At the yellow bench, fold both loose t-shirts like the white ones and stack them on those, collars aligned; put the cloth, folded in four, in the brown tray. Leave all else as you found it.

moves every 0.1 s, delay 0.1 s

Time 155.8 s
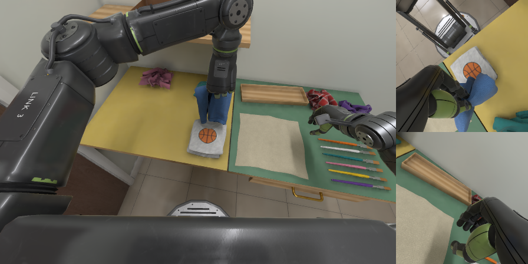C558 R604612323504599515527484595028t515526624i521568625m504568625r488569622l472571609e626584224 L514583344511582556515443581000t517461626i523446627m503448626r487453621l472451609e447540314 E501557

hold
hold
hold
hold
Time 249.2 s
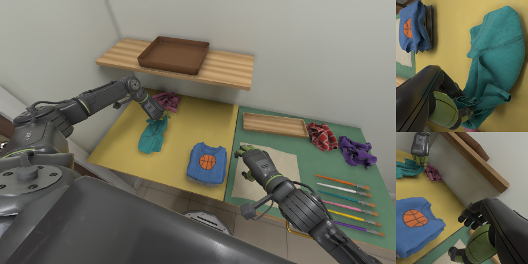C555 R538623298490593535475463590048t515515624i521578626m504578625r487579622l472581610e605612213 L450648378510584554442461571002t517471624i519454624m504454625r487453622l472410609e401579308 E520555

L501499499
L502504502500499499500
L502509505499499498500
L502512506499499497500
L502512507499498497500
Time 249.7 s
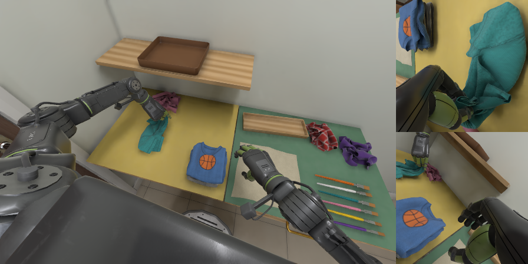C555 R538623299490593535475463590048t515515624i521578626m504578625r487579622l472581610e605612213 L451650379510584553440463571002t517471624i519454624m504454625r487453622l472410609e403581309 E520555

L502512506499498498500
L502511506499498498500
L502511506499498497500
L502511505499499497500
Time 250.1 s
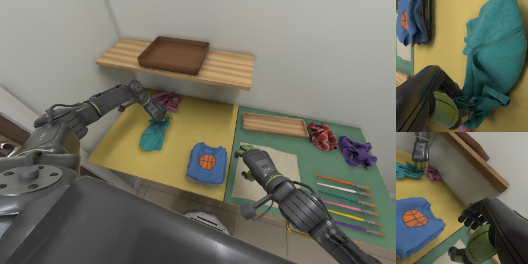C555 R538623298490593535475463590048t515515624i521578626m504578625r487579622l472581610e605612213 L452656383513585551437467570002t517471624i519454624m504454625r487453622l472410609e408585311 E520555

L502506503
hold
L500498499
hold
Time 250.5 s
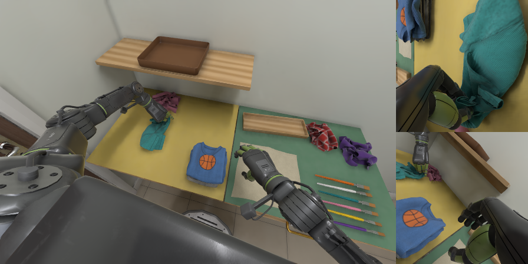C555 R538623298490593535475463590048t515515624i521578626m504578625r487579622l472581610e605612213 L452659384515585551435469570002t517471624i519454624m504454625r487453622l472410609e411587312 E520555

hold
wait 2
L500498500
hold
hold
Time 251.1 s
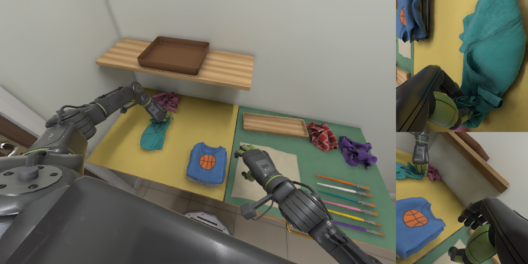C555 R538623298490593535475463590048t515515624i521578626m504578625r487579622l472581610e605612213 L452659385514585551436469570002t517471624i519454624m504454625r487453622l472410609e411587312 E520555

hold
Li501509496
Lt499490497i502502499m500497500r499493501l500502500
Lt498502500i502484503m500486502r497479503l500504501
Lt498513500i500474502m500470501r499472500l501509501
Lt499517501i500473501r499476499l500505500
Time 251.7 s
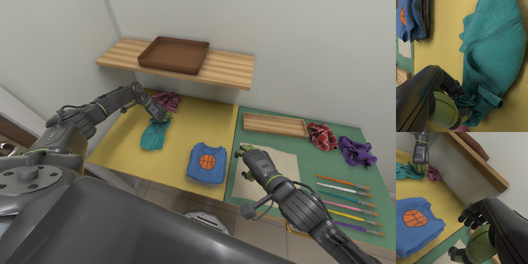C555 R538623298490593535475463590048t515515624i521578626m504578625r487579622l472581610e605612213 L452659385514585551436469570009t516470624i522446626m504446626r486441624l471413609e411587312 E520555

Li499484499m500484499r500486498
Lt500506500i500489499m500492499r501493499l500500499
Li500495499r502496499
Ll501501500
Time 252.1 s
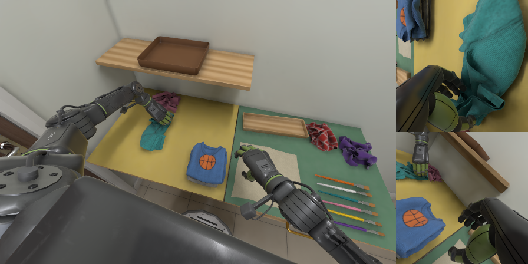C555 R538623298490593535475463590048t515515624i521578626m504578625r487579622l472581610e605612213 L452659385514585551436469570048t515486624i521423626m504423625r486422622l472418609e411587312 E520555

hold
hold
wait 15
L496488496498497500500
L492477493496494501500
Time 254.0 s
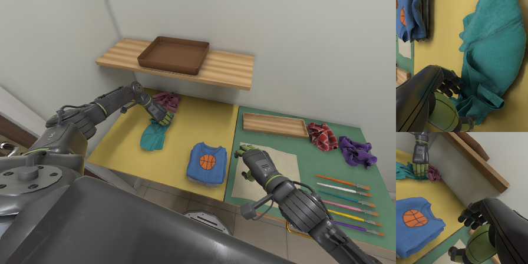C555 R538623298490593535475463590048t515515624i521578626m504578625r487579622l472581610e605612213 L452659385514585551436469570050t515486624i521421625m504421625r487420621l473418609e411587312 E520555

L491473492495494501500
L492474492495494501500
L492474493495494501500
L491475493494493500500
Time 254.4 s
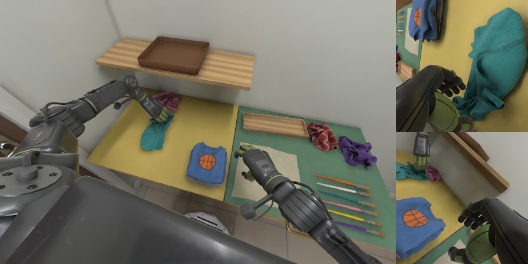C555 R538623298490593535475463590048t515515624i521578626m504578625r487579622l472581610e605612213 L448649381509588546430473566050t515486624i521421625m504421625r487420621l473418609e405582310 E520555

L491481493494490499500
L490488492494488498500
L489492492494487498500
L489493492494486498500e489492493
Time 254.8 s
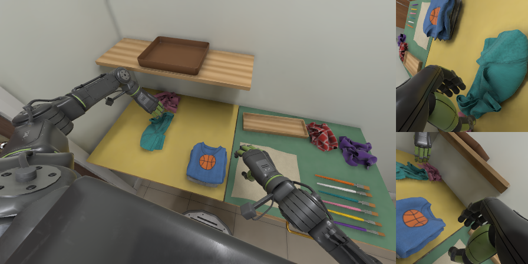C555 R538623298490593535475463590048t515515624i521578626m504578625r487579622l472581610e605612213 L443641378504592539421479557050t515486624i521421625m504421625r487420621l473418609e400578308 E520555

L489492493494485498500
L489492493494485497500
L489492492494486497500
L489492492494486498500
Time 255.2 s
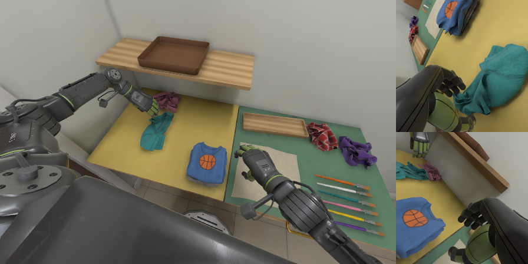C555 R538623298490593535475463590048t515515624i521578626m504578625r487579622l472581610e605612213 L438639375500595530409487540050t515486624i521421625m504421625r487420621l473418609e395575305 E520555

L489493492494486498500
L489492492494486498500
L488492492495486498500
L489492493495486497500
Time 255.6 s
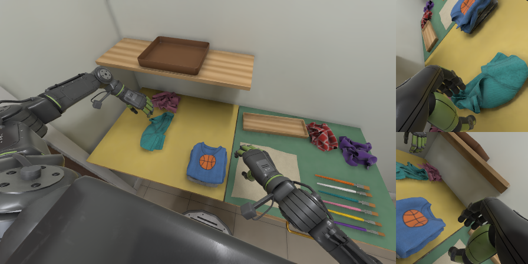C555 R538623299490593535475463590048t515515624i521578626m504578625r487579622l472581610e605612213 L433636372497598520402493520050t515486624i521421625m504421625r487420621l473418609e391572301 E520555

L489492492494486497500
L489492492494486498500
L488493492494487498500
L489493492494486498500
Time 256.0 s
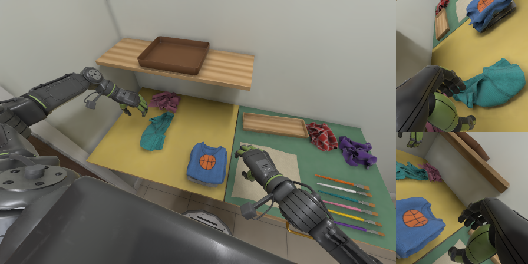C555 R538623299490593535475463590048t515515624i521578626m504578625r487579622l472581610e605612213 L427633369498599511400498498050t515486624i521421625m504421625r487420621l473418609e386568296 E520555

L489492492494486498500
L489492493495487498500
L493495496497492499500
L498498498
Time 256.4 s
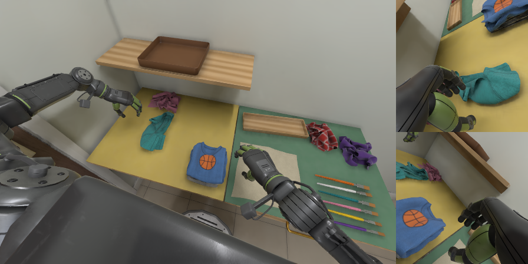C555 R538623299490593535475463590048t515515624i521578626m504578625r487579622l472581610e606612213 L422631365500600501403500478050t515486624i521421625m504421625r487420621l473418609e383564292 E520555

hold
hold
L501498499
L503498499 B500500501
L504499500500501500500 B500500503
